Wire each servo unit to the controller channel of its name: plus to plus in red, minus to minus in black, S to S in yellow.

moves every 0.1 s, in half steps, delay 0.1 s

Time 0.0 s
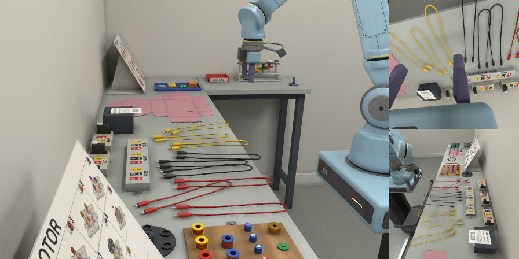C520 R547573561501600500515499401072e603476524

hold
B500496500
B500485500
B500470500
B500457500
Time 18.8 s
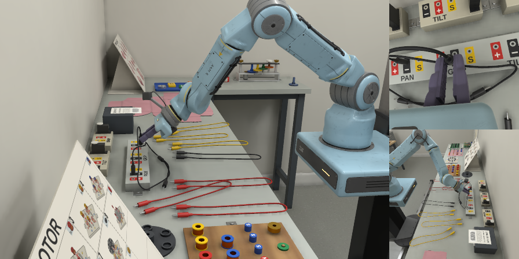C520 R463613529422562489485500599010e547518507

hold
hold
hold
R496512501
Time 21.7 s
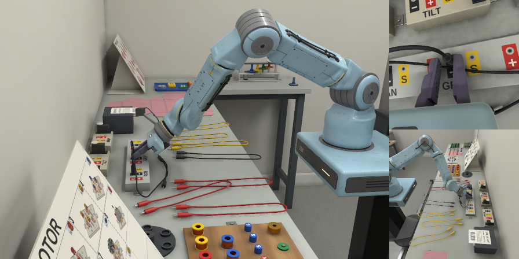C520 R458624528422562489486500599018e541529506

R525464506
R529448506508494497500
R533436503525484492500
R533432503546472485500
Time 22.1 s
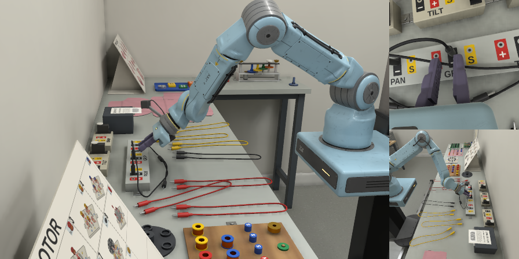C520 R463617529423562488484498599019e546521506

R530444499567462477500
R522458501569462477500
R516474500554470484500
R512484502539478488500
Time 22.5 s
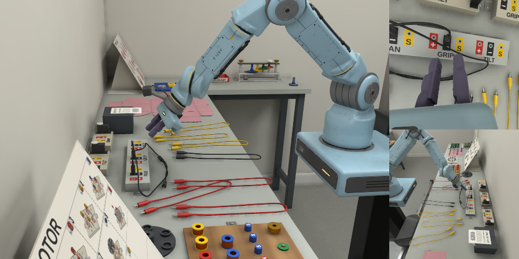C520 R470604529434575500457463582019e556507507

R512488498534480487500
R512486500533482489500
R510488500531482489500e499468573
R513494494528480488500e492474580
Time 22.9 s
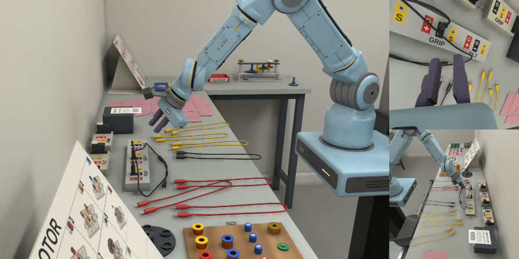C520 R472601529440579511442447562019e559501513

R514496498528480486500e494484564
R515500494528480484500e494494539
R515500494528478484500e496496525
R516504498529474479500e491502522
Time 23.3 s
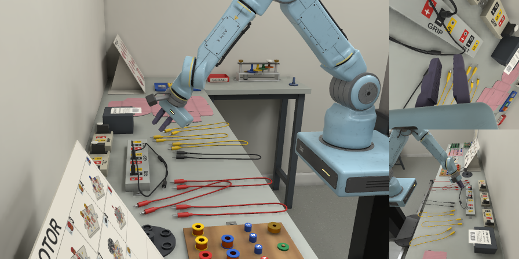C520 R475600528446582520428443540019e557498526

R516518496538466468500
R516532496544458459500
R514544498551448450500
R512550502552444445500
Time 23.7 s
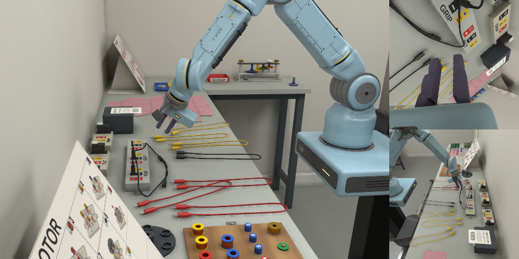C520 R478602527456585528413452510019e553500531

R507560505549450450500
R503566508539460462500
R501554506523476478500
R499534504509492493500
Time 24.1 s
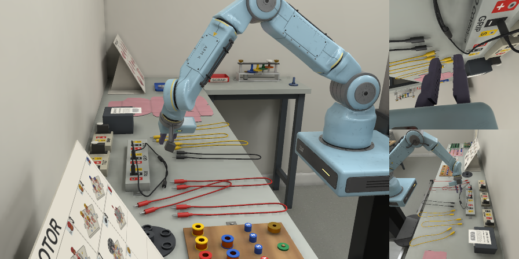C520 R480616528475584548408495460019e543513530

R500516502
hold
hold
R500500500
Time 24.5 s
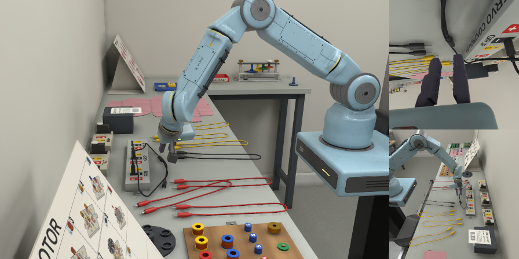C520 R480620528476583550410500457019e540517529

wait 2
R491514520500498500500
R482530539500496500500
R480538544500496500500
R487534532500496500500
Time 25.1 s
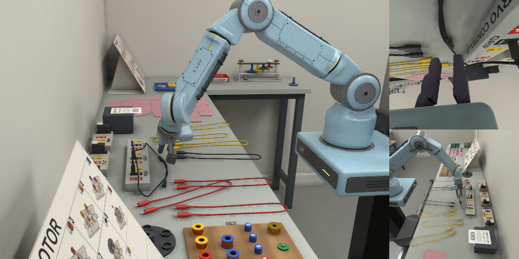C520 R478624532475583550410500456019e538519531

R491532520
R495528507
R498516500
hold
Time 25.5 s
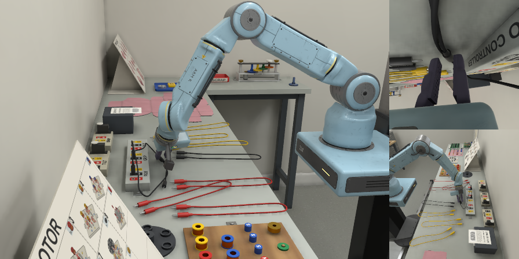C520 R476631537475583550411500454019e535524533

hold
R500502500
hold
hold
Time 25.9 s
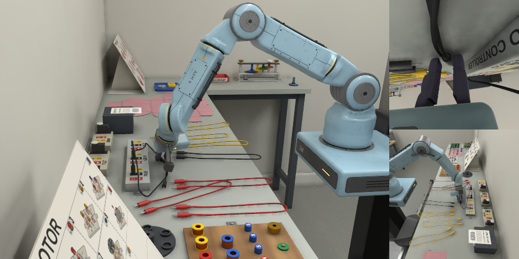C520 R476631537475583550411500454019e535524533

hold
R500502500500500500482
hold
hold
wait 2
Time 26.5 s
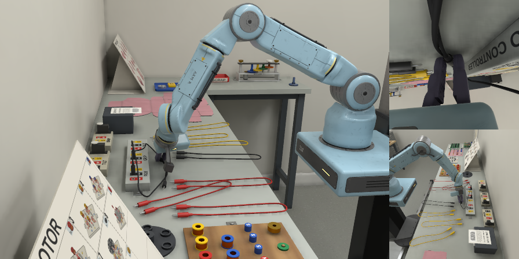C520 R476632537475583550411500454011e535525533

hold
hold
hold
R500486500
R500470500504492499500
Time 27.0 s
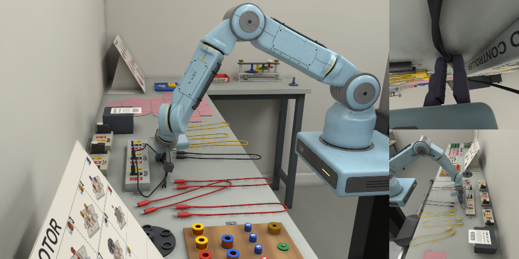C520 R476631537475583550411500454011e535525533

R495448505519466495500
R487432508533438491500
R481428509543420487500
R477434510547412487500
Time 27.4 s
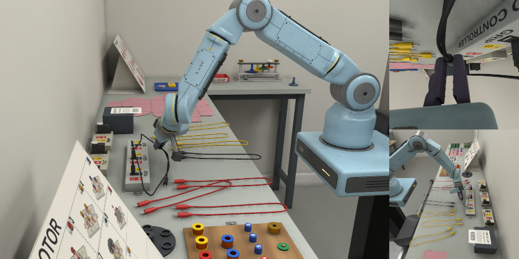C520 R474619538462576552431514429011e539518533

R473444508548412486500
R473450508547414487500
R469454509548410486500e519470542
R469458509547410487500e516474552
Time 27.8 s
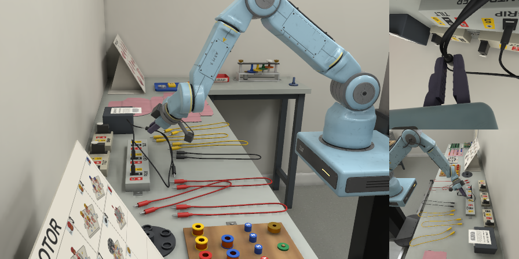C520 R468607540436564542490548413011e545509536

R469464509547412487500e517478556
R469466509547412489500
R465472511553416488500
R464474514559420491500
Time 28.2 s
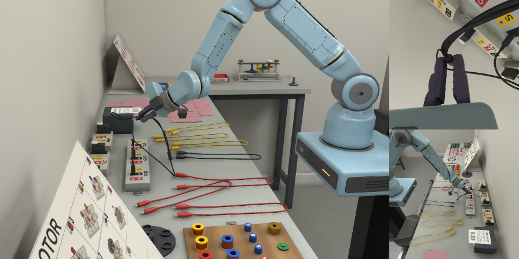C520 R462601541423560520540570442011e548504548

R462478518568428496500
R461480522573434501500
R457486521576436505500e489512508
R455490523578436506500e484518515
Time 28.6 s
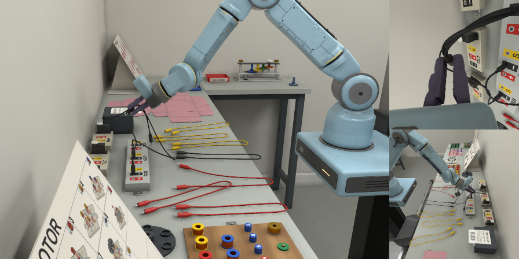C520 R453595546418558504557580520011e549504551

R455496525578436504500e482522517
R453502523580434504500
R453512523578436504500
R451522526578436504500
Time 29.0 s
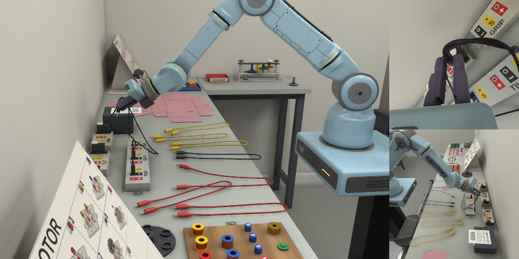C520 R443595551416555496528550582011e545509554

R449540526574438505500
R453556525563448504500
R463570520539468504500
R474572512514488502500
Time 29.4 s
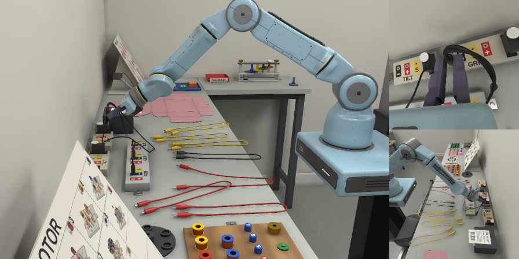C520 R432605556418556489488503599011e537520559

R487554506
R494530501
R500512500500500500500
hold
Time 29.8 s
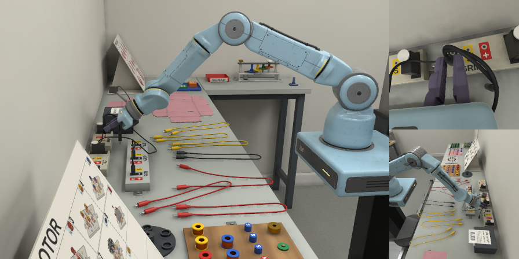C520 R430615557418556488486500599011e532531560

hold
hold
hold
hold
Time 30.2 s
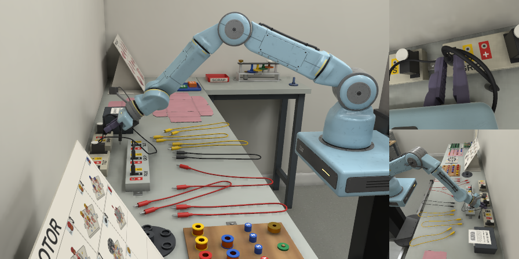C520 R430615557418556488486500599011e532531560

R489512496
R479524493498500500500
R479524493
R483512497
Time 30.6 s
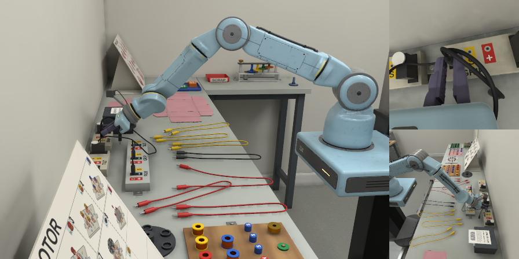C520 R427619556418556488486501599011e530534560

R483504493
R481504493
R487502496
R496506501
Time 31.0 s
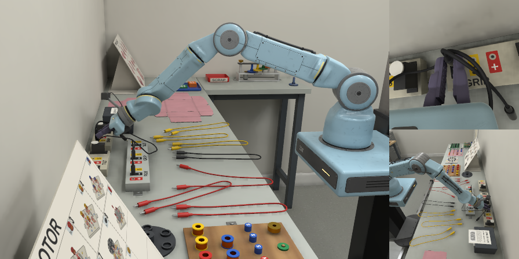C520 R423620555418556488486501599011e529539560

R500514500
R500526500
R500536498
R500534498
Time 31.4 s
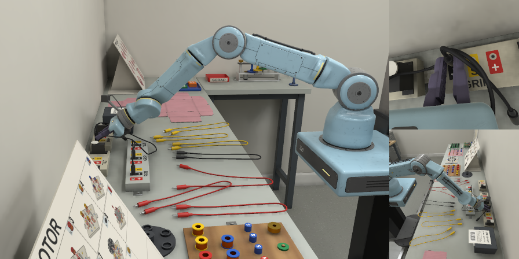C520 R423622555417555488486501599011e528541560

R502530498
hold
R502514498
R502508498
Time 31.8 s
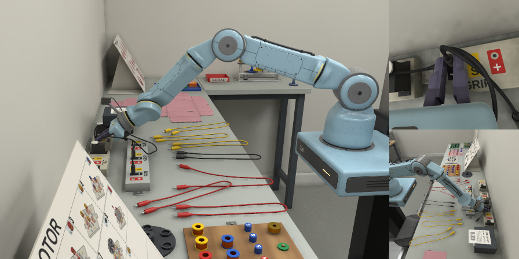C520 R423624555417554488486501599011e527543559

hold
hold
R502506498501500496510
R502506498499500496507
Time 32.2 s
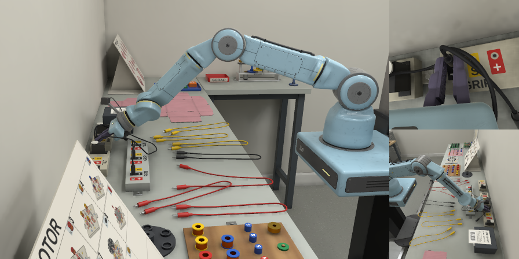C520 R423624555417555488486500599011e527543559

R502506498500500498500
hold
R504498497
R512488500
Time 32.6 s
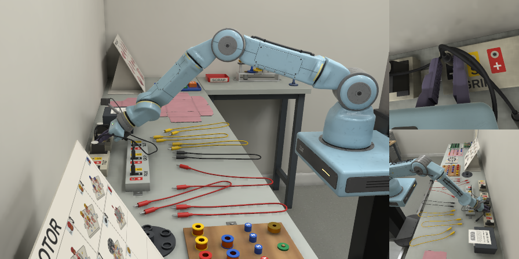C520 R423624556418556488486500599018e527543559

R521478503
R525472504
R521476507
R511488504
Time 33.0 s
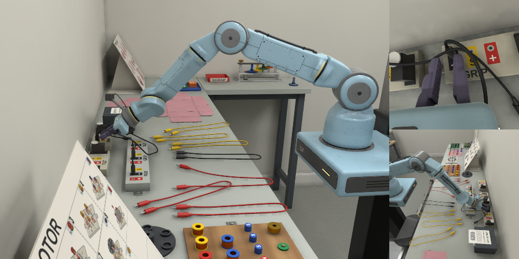C520 R427620556418556488486500599018e529537558

R502498502
hold
hold
hold
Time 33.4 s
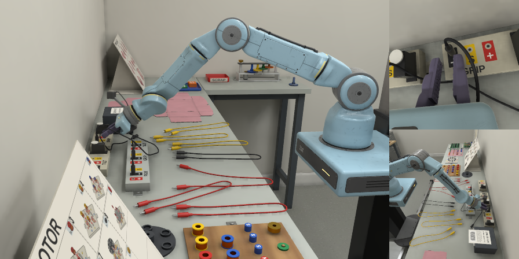C520 R428619556418556488486500599018e530535559

hold
hold
hold
R506494501
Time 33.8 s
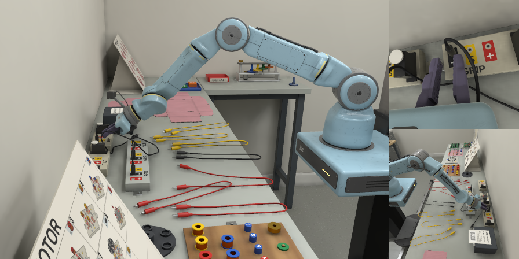C520 R428619556418556488486500599018e530535559

R513486504
R523470507
R530460508498502498500
R530444510487518494500
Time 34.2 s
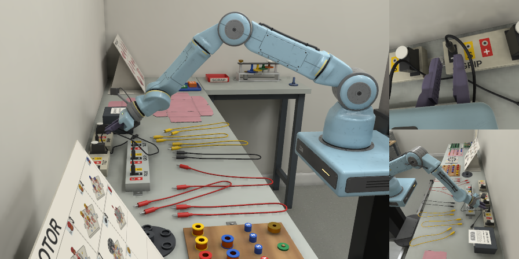C520 R432615557418556488486501599018e532531559

R526442512474538486500
R520452511460558476500
R516468514451572471500
R514478512447580470500
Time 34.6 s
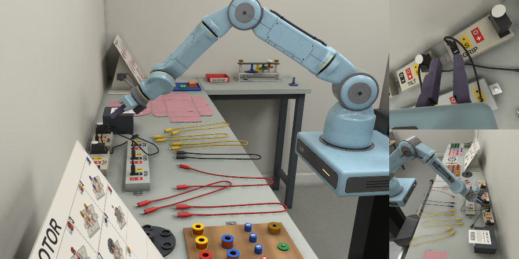C520 R437604560424565501520523595018e538519556

R516480510446580468500
R516482510446578468500
R516484510446580468500e491512481
R516488510446580468500e486522486
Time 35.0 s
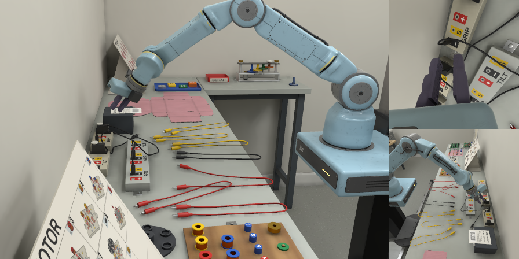C520 R440600562443581510569541559018e539516551

R515490508446578468500
R514492514446578468500
R514496514449578469500
R512502514449582473500
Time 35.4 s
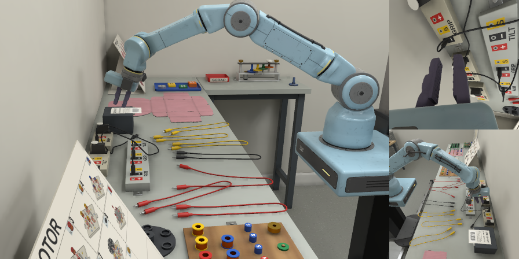C520 R443597565472596499594528482018e535522552

R508508513455582481500
R502512516466588491500
R499514518482594501500
R498514516493598509500
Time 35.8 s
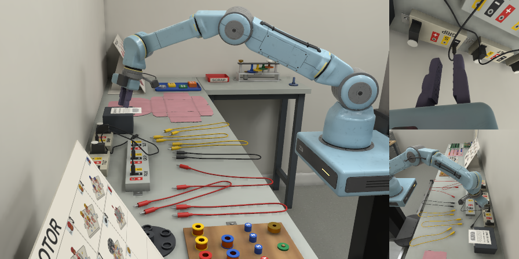C520 R444599569476596486564505423018e533528557

R498516516502596512500
R498518516504594512500e497502417
R498518516504590512500e493522414
R500520514506592511500e489538417
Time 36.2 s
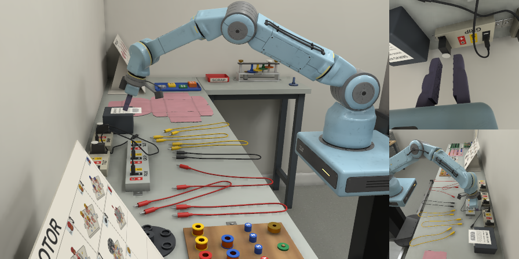C520 R444603572466594508498508400018e534525544

R502520514506592511500e486554421
R502522514504592512500e481572430
R502524512504594512500
R504526512504596512500
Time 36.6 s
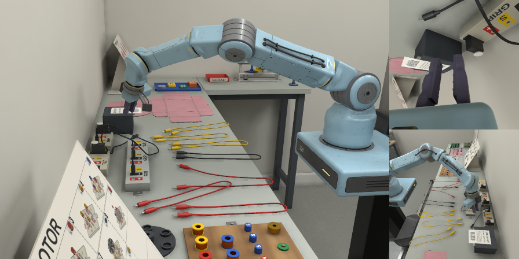C520 R445607576473590534434508426018e531536528

R506528511504598512500
R506536513504592512500
R506546511504576510500
R505546509503554508500
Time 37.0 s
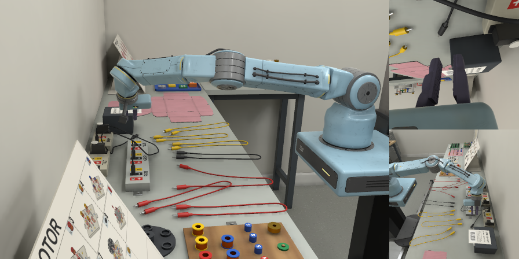C520 R446614578495587549401502485018e525556526

R503538508
R501524504500506500500
hold
hold
